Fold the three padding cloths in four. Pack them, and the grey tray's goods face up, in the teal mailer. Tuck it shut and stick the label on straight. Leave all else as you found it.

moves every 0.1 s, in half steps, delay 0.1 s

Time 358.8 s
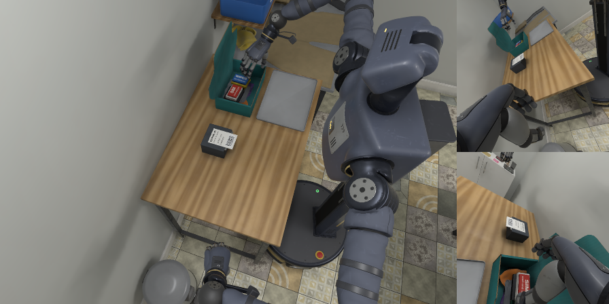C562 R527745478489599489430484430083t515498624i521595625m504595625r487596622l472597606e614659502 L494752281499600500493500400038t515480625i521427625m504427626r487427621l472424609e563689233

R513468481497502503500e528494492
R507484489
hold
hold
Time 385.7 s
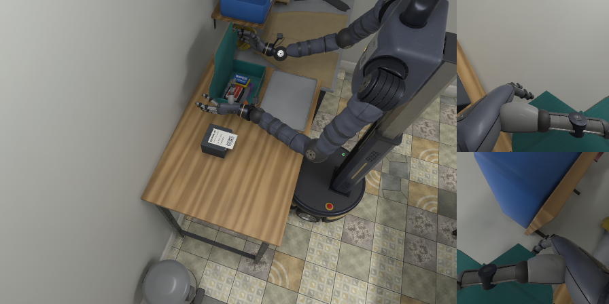C562 R509762541405489470471492595096t602481577i521582626m504639614r484634608l465618592e636751532 L482762461443489581581509558096t601519577i522401626m504360614r485367608l465382591e584755384

R512500492i500499499 L513500500
R510500494i500498499 L513498500
R509500492i500497499 L513498500
R509500492i500496500 L512500498
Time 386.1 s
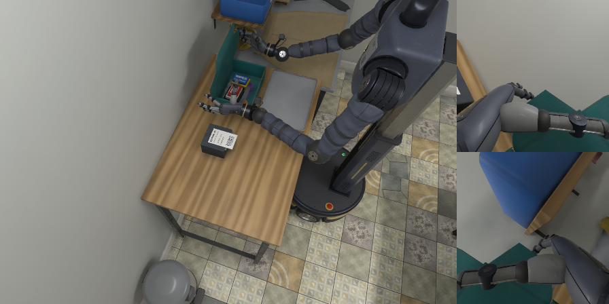C562 R511762540405489470471492595096t602481577i521582625m504639614r484634608l465618592e639752531 L484762461443489581581509558096t601519577i522401626m504360614r485367608l465382591e586755383

R509500489 L511500501
R509498489i500496501 L511500501
R508498491 L511500501
R508500491i500496501 L513500502i500496499
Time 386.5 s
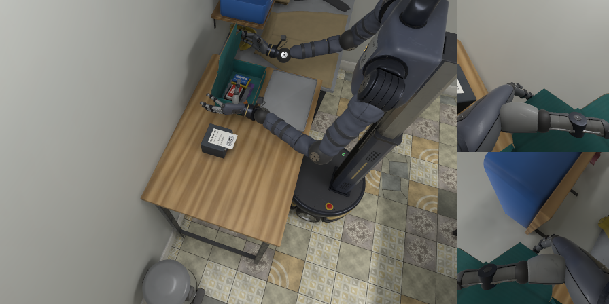C562 R513762538405489470471492595096t602481577i521581626m504639614r484634608l465618592e641752530 L487762461443489581581508558096t601519577i522400626m504360614r485367608l465382591e588756382

R509500489i500497501 L513500502
R507500489 L513500502
R505500490i499497500 L510500502
R504500492i499497499
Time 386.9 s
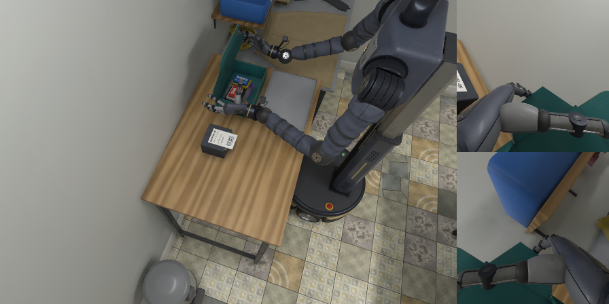C562 R514762537405489471471492595096t602481577i521582626m504639614r484634608l465618592e642753529 L489762462443489581581508558096t601519577i522394624m504360614r485367608l465382591e590756382

Ri500499499 L503498503
Ri501500499
Ri501499499
Ri501497499 L501500502
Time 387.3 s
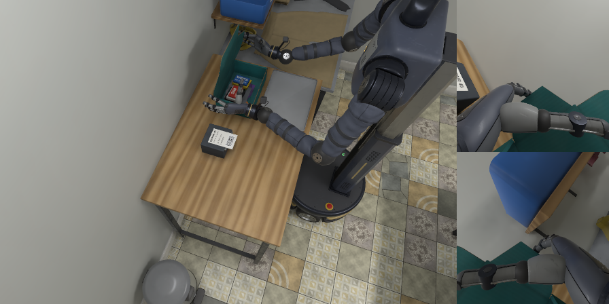C562 R515762536405489470471492595096t602481577i521584625m504639614r484634608l465618592e643753529 L489762462443489581581508558096t601519577i521393624m504360614r485367608l465382591e590756382

Ri500494499 L504500502
R502498499i500493500 L506500500
R505498496i499493501 L508500501
R506500495 L513500500
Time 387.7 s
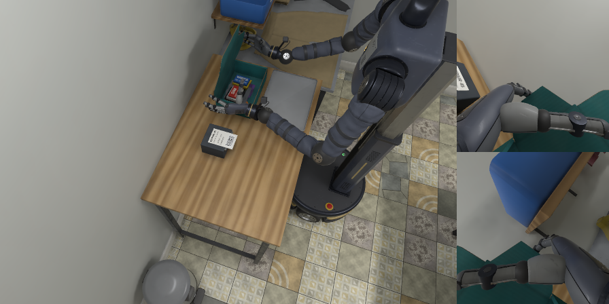C562 R515762536405489470471492595096t602481577i521581625m504639614r484634608l465618592e643753529 L490762461443489581581508558096t601519577i521393624m504360614r485367608l465382591e590757382

R506500492i499494501 L518500500
R509500489i499495501 L521500500e508500491
R510500487 L521500503
R510502487i500495501 L521502503
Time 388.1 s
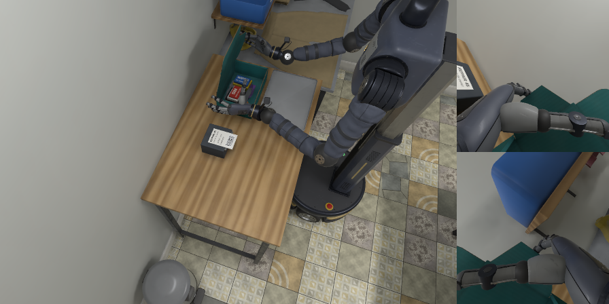C562 R517762535405489471471492595096t602481577i520582626m504639614r484634608l465618592e645754529 L494762461443489581581508558096t601519577i521391623m504360614r485367608l465382591e593757380

R510502484i501494500e510502499 L522502505
R513502481i502494499e512504498 L523500509
R513500478i502496499e513504494 L523500512
R512500480i501497499 L522502510
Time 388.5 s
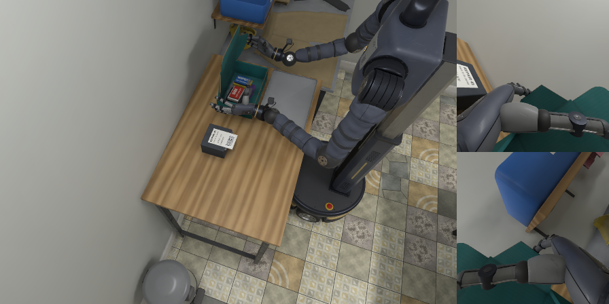C562 R520762531405489470471492595096t602481577i522582625m504639614r484634608l465618592e647754528 L498762461442489581581508558096t601519577i522391623m504360614r485367608l465382591e596757379

R512502480i500496499 L522502510
R510502481i498495499 L520502512
R510502481i497495499 L519500513
R509502482i497494500 L516500513
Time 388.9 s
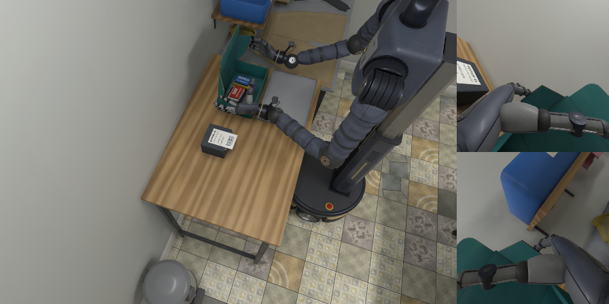C562 R522762528405489470471492595096t602481577i520582625m504639614r484634608l465618592e650755526 L502763463443489581581508558096t601519577i522392623m504360614r485367608l465382591e598758380

R506502485i497494501 L515500511
R504502489i499494501 L511500509
R501502492i500494501 L505500509
R500502494i503495501 L502500506
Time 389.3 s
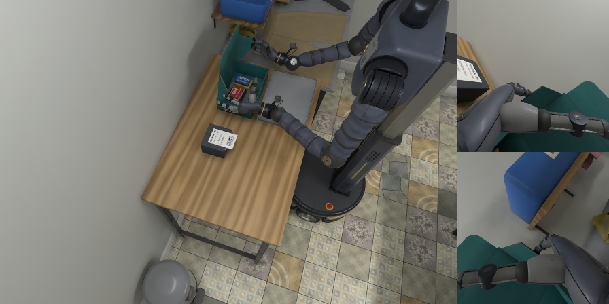C562 R522762526405488470471491595096t602481577i520581626m504639614r484634608l465618592e650756525 L504763464443489581581508558096t601519577i522393624m504360614r485367608l465382591e600758380

Ri504496500
Ri504497499 Li500503501
Ri503501499
Ri500502499
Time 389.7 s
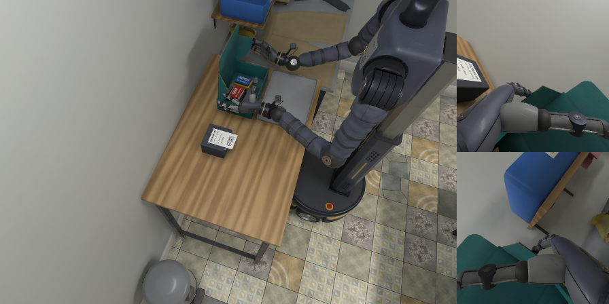C562 R522763526405489470471492595096t602481577i524582626m504639614r484634608l465618592e650756525 L504763464443489581581508558096t601519577i522395624m504360614r485367608l465382591e600758380

Ri497502498
Ri495499498
Ri495495499
Ri496492501
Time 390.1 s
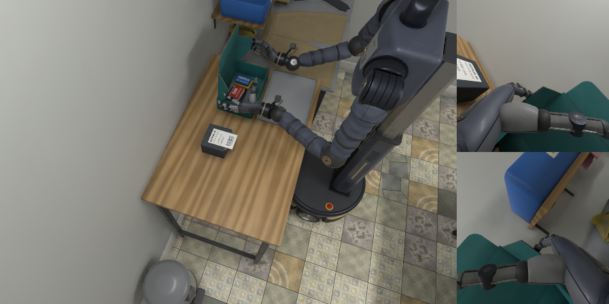C562 R522763526405489470471492595096t602481577i519585624m504639614r484634608l465618592e650756525 L504763464443489581581508558096t601519577i522395625m504360614r485367608l465382591e600758380

Ri498494502 Li499496498
Ri501494502 Li500496498
Ri504493502
Ri505492501
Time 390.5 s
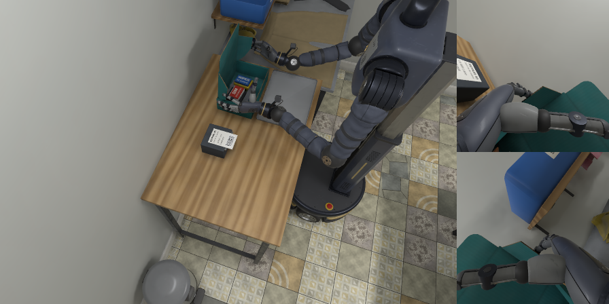C562 R523763526405489470471492595096t602481577i520582626m504639614r484634608l465618592e650756525 L504763464443489581581508558096t601519577i522393624m504360614r485367608l465382591e600758380

Ri504492499
Ri504499499
Ri502505499
Ri499506498
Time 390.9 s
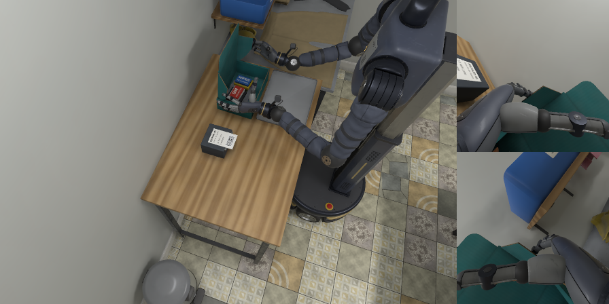C562 R522763526405489470471492595096t602481577i525582626m504639614r484634608l465618592e650756525 L504763464443489581581509558096t601519577i522393624m504360614r485367608l465382591e600758380

Ri495506498
Ri495500498 Li500497499
Ri495494500
Ri496491501
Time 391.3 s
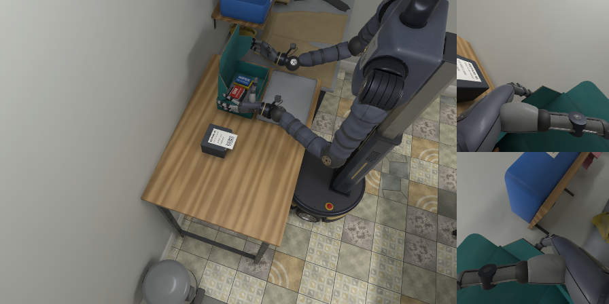C562 R522763526405489470471492595096t602481577i518586624m504639614r484634608l465618592e650756525 L504763464443489581581508558096t601519577i522389622m504360614r485367608l465382591e600758380

Ri498493501 Li500499499
Li500499499
Li500499499
hold
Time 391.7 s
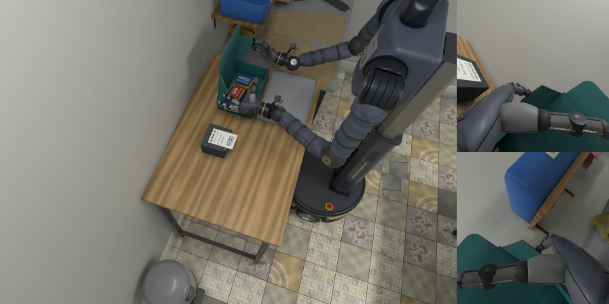C562 R522763526405489470471491595096t602481577i517584625m504639614r484634608l465618592e650756525 L504763464443489581581508558096t601519577i522390622m504360614r485367608l465382591e600758380

L500500503
Li500497499
R500500497 L503500503500502500500
R502500496 L505500503500504500500
R503500495 L508502501498506501500i500499499
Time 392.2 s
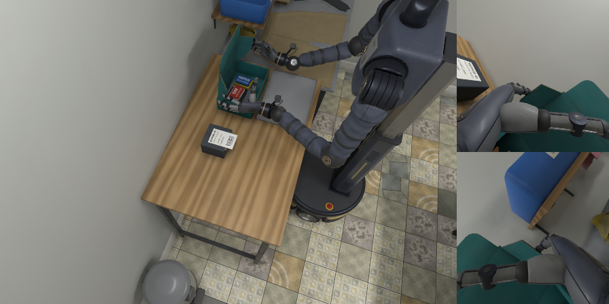C562 R523763526405489470471491595096t602481577i517584625m504639614r484634608l465618592e651756525 L505763465444489582582508557096t601519577i522386621m504360614r485367608l465382591e600758380

R502500493499502498500 L510502502498506501500i500499499
R504500492 L510500502500506500500i500498499
R504500492 L511500504500508500500
R504500492 L511502504500508500500
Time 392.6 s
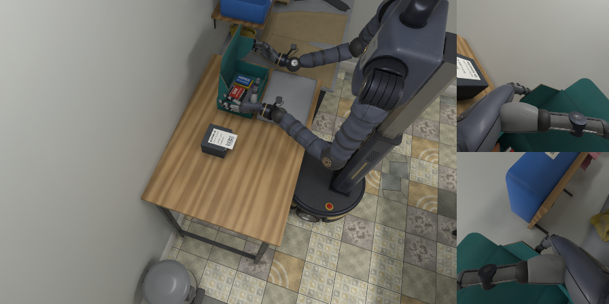C562 R523763524405489471472492596096t602481577i517584625m504639614r484634608l465618592e651756523 L507763465448489585585509552096t601519577i521384619m504360614r485367608l465382591e599758377

R502500490 L511502504500508500500
R502500490500502500500 L511502504498508501500i500499499
R502498490 L511500504498508501500
R502498490 L510500505500508500500i500499499
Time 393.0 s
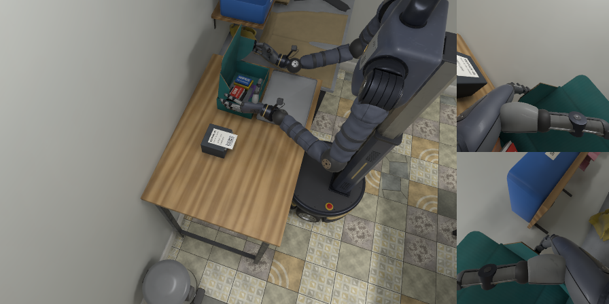C562 R524763522404489472473492596096t602481577i517584625m504639614r484634608l465618592e652757521 L510764466453489588587509548096t601519577i521383619m504360614r485367608l465382591e599757374

R502500490 L510502505500508500500
R501500489 L510500505498508501500
R501500489 L508500504497508500500
R501500489 L507500505497510500500i500498499
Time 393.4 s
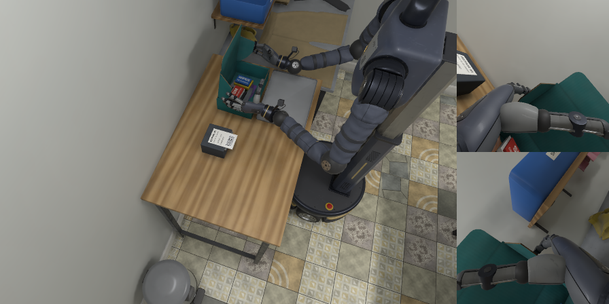C562 R524763521404489472473492596096t602481577i517584625m504639614r484634608l465618592e652757520 L512764467458490590590510543096t601519577i522383619m504360614r485367608l465382591e598756372

R501500489 L508500506500510500500i500497498
R501500489 L508500506500508500500
R500500487 L506500508498508501500i500498499
R500500487 L506500508498508501500
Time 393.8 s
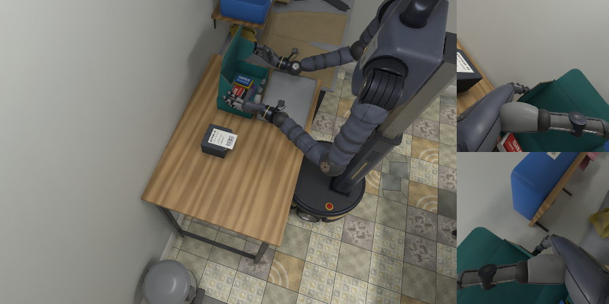C562 R524763518404489472473492596096t602481577i517585625m504639614r484634608l465618592e652758519 L513764468464491593592511537096t601519577i521380618m504360614r485367608l465382591e596755370

R500500487 L505502506498508501500i500497498
R500500487 L506502508498508501500
R500500487 L506500508500508500500i500499500
R498502488 L505500509499508498500
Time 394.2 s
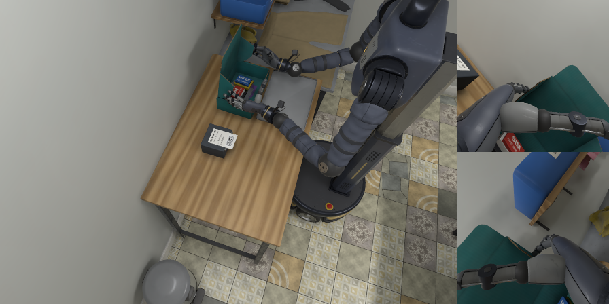C562 R524763516404489472473492596096t602481577i517585625m504639614r484634608l465618592e652758517 L515764469468491594594511532096t601519577i522377616m504360614r485367608l465382591e594754369

R499502490 L504500507i500499499
R499500493 L502500506500504500500i499500500
L503500503500504500500i499500500
L501500502i500499500
